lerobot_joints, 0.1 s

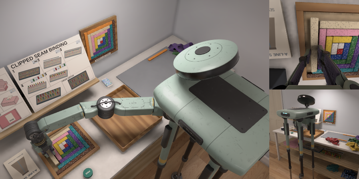R joints -53 96 -95 31 -83 96 78, 490 645 52, 0 -6 -100, 10 -99 6, 21. Torso joints 601. Base. Camera -230 635 1203, 52 -42 -74, -61 -79 2
{"j1.pos": -52.7, "j2.pos": 96.2, "j3.pos": -94.8, "j4.pos": 31.0, "j5.pos": -83.4, "j6.pos": 96.2, "j7.pos": 78.1, "grip.pos": 18, "t1.pos": 601.3, "forward.pos": 0.0, "left.pos": 0.0, "turn_left.pos": 0.0}

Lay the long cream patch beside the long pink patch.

{"j1.pos": -52.0, "j2.pos": 95.8, "j3.pos": -94.9, "j4.pos": 32.6, "j5.pos": -83.4, "j6.pos": 95.6, "j7.pos": 78.8, "grip.pos": 9, "t1.pos": 601.3, "forward.pos": 0.1, "left.pos": 0.1, "turn_left.pos": 0.0}
